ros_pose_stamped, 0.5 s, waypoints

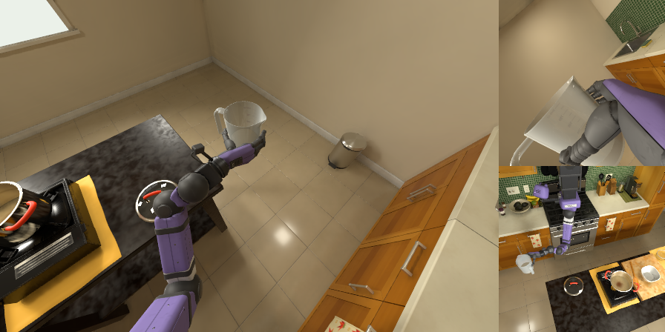R 442 375 1283, 61 78 -10, 79 -61 0, 93, tips 14 -11 122, 21 112 113, 4 111 120, -13 108 118, -28 104 96. Base. Head 55 58. Camera 240 56 1678, 31 43 -85, 82 -57 0
pose: {position: {x: 0.4418, y: 0.3746, z: 1.2832}, orientation: {x: -0.666, y: -0.327, z: -0.603, w: 0.293}}
gripper: {position: 0.0931}
thumb: {thumb_x: 0.0141, thumb_y: -0.0107, thumb_z: 0.1217}
index: {index_x: 0.0206, index_y: 0.1123, index_z: 0.1129}
middle: {middle_x: 0.0036, middle_y: 0.1105, middle_z: 0.1199}
ring: {ring_x: -0.0129, ring_y: 0.1080, ring_z: 0.1178}
little: {little_x: -0.0281, little_y: 0.1038, little_z: 0.0963}
base: {forward: 0.0000, left: 0.0000, turn_left: 0.000}
head: {pan: 0.958, tilt: 1.011}

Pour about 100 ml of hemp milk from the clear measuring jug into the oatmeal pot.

pose: {position: {x: 0.4416, y: 0.3746, z: 1.2839}, orientation: {x: -0.665, y: -0.328, z: -0.603, w: 0.294}}
gripper: {position: 0.0925}
thumb: {thumb_x: 0.0143, thumb_y: 0.0316, thumb_z: 0.1197}
index: {index_x: 0.0206, index_y: 0.0926, index_z: 0.1180}
middle: {middle_x: 0.0052, middle_y: 0.0899, middle_z: 0.1228}
ring: {ring_x: -0.0120, ring_y: 0.0943, ring_z: 0.1216}
base: {forward: -0.0035, left: 0.0270, turn_left: 0.310}
head: {pan: 0.957, tilt: 1.012}
